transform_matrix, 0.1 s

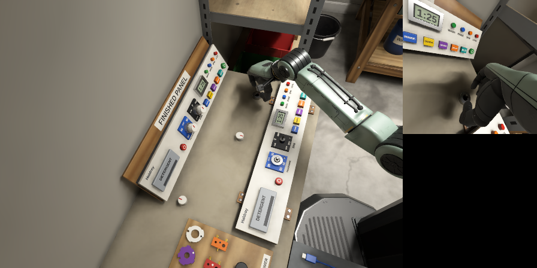R 433 -474 882, 0 1 -100, 41 -91 -1, 23, tips 22 26 129, 22 86 130, 8 52 89, -13 49 80. Camera 562 160 1646, 10 -51 -85, -99 -2 -10
matrix: 0.911 0.412 0.001 0.433 0.412 -0.911 0.013 -0.474 0.006 -0.011 -1.000 0.882; gripper: 0.023; thumb: 0.022 0.026 0.129; index: 0.022 0.086 0.130; middle: 0.008 0.052 0.089; ring: -0.013 0.049 0.080

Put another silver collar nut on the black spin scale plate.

matrix: 0.915 0.405 0.004 0.433 0.404 -0.915 0.002 -0.476 0.004 -0.001 -1.000 0.869; thumb: 0.022 0.027 0.129
